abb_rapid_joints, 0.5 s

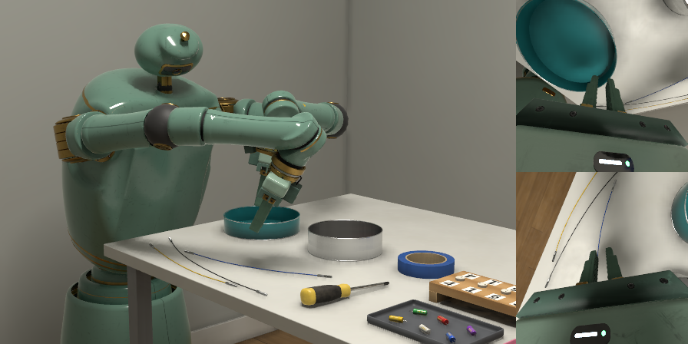R joints 124 6 -115 38 -121 150 -63, 637 -169 92, -44 -14 -89, -48 87 9, 16. L joints 113 18 -79 100 141 -114 -21, 492 2 89, -16 -16 -97, 62 -78 2, 16. Torso joints 111. Camera 1760 -1430 524, -65 73 -19, 75 66 -1
T_ROB_R: MoveAbsJ [124.3,6.4,-114.7,37.6,-121.0,150.0,-63.4], vmax, fine, tool0;
T_ROB_R: g_MoveTo 15.6;
T_ROB_L: MoveAbsJ [112.9,18.0,-79.4,99.7,141.0,-113.5,-21.0], vmax, fine, tool0;
T_ROB_L: g_MoveTo 15.7;
Set_torso [111.4];

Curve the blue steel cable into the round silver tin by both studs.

T_ROB_R: MoveAbsJ [129.6,11.4,-119.6,55.1,-125.9,129.5,-92.3], vmax, fine, tool0;
T_ROB_L: MoveAbsJ [115.6,-2.4,-81.4,98.4,137.2,-109.0,-15.2], vmax, fine, tool0;
T_ROB_L: g_MoveTo 17.6;
